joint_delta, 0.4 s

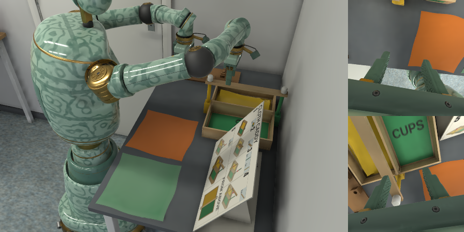R joints 126 34 -115 79 -99 102 -127, 580 -237 249, 0 0 -100, -72 -70 0, 58. L joints 102 -5 -75 81 138 -133 89, 441 -91 250, 0 0 -100, -72 -69 0, 58. Torso joints 269. Base. Camera -60 -1099 971, 31 68 -66, 91 -41 0

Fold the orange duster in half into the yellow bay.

R498496500494500500498500 L498501501499499500498500 B410506482
